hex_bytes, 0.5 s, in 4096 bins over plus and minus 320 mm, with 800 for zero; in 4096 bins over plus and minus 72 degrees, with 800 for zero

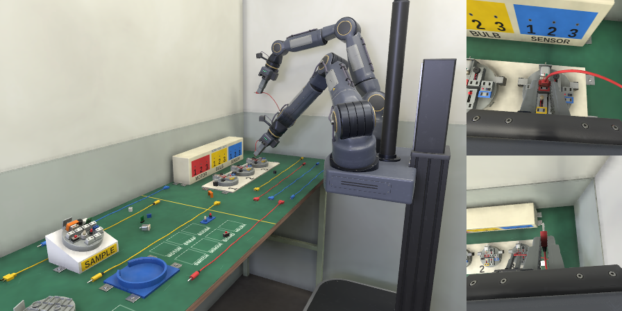R 132 133 1838, -40 89 22, 49 0 87, 10. L 111 412 1695, -55 77 31, 50 0 87, 18. Base. Camera 483, 0 24 97, 100 1 0

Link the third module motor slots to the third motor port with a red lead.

8047FB803800800800FEC7FC7F880A800800800FED800800800
